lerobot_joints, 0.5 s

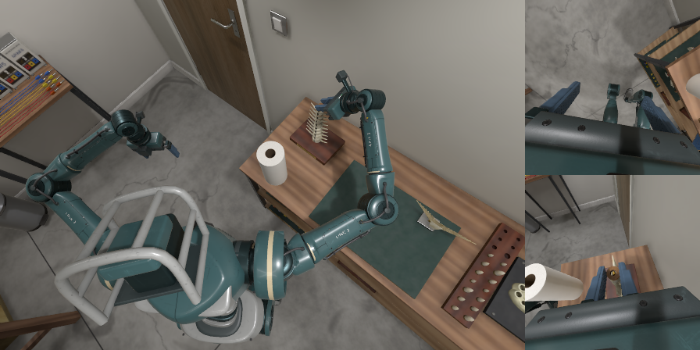R joints 85 64 -63 73 -67 75 -42, 582 -371 273, 48 57 -67, 77 -64 0, 23. L joints 118 50 -98 106 111 -98 57, 418 214 252, 0 0 -100, 0 -100 0, 110. Torso joints 252. Base. Camera 22 -289 1032, 36 14 -92, 4 -99 -14
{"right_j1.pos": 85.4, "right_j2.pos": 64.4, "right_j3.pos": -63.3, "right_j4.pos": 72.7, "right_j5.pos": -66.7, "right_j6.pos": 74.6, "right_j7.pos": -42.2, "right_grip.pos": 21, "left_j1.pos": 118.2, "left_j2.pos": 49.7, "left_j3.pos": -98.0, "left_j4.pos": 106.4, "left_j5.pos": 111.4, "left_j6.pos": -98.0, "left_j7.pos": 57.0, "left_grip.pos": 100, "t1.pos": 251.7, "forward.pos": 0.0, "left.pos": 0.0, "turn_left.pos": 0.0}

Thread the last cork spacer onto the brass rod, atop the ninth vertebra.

{"right_j1.pos": 83.0, "right_j2.pos": 65.0, "right_j3.pos": -63.5, "right_j4.pos": 73.7, "right_j5.pos": -66.4, "right_j6.pos": 72.6, "right_j7.pos": -43.2, "right_grip.pos": 15, "left_j1.pos": 118.2, "left_j2.pos": 49.7, "left_j3.pos": -98.0, "left_j4.pos": 106.4, "left_j5.pos": 111.4, "left_j6.pos": -98.0, "left_j7.pos": 57.0, "left_grip.pos": 100, "t1.pos": 251.7, "forward.pos": 0.0, "left.pos": 0.0, "turn_left.pos": 0.0}
